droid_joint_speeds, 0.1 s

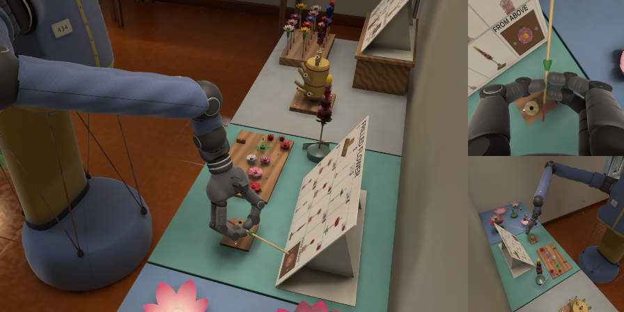R joints 108 44 -122 102 -63 -18 -92, 882 -349 84, 42 -16 -89, -51 -86 -8, 0, tips 0 -12 158, 15 11 159, -15 11 160. Torso joints 569. Camera 1182 -1127 981, -31 72 -62, 92 40 1

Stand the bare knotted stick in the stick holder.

[0.06, -0.09, -0.14, 0.54, 0.00, -1.20, 0.36, 1.00, 0.000, 0.000, 0.000, 0.000, 0.000, 0.000, 0.000, 0.000, 0.000, -0.002]
